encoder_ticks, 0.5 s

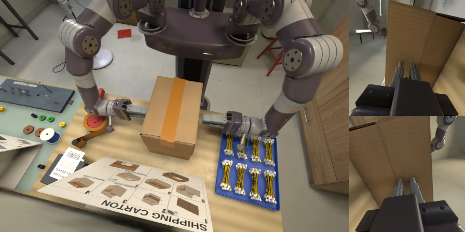R joints 25 73 19 75 -117 -96 -77, 418 -135 121, -4 100 1, 3 -1 100, 20. L joints 22 64 24 84 -111 -89 -84, 411 103 133, 1 -100 -6, 0 6 -100, 19. Torso joints 730. Base. Camera 710 46 680, -47 -11 -88, -20 98 -1
2332,2881,2267,2900,722,953,1169,20,2294,2782,2320,3008,784,1031,1097,19,730,0,0,2048

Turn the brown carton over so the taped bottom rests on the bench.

2318,2873,2275,2911,737,962,1160,20,2264,2821,2326,2983,821,1009,1080,19,730,0,0,2048
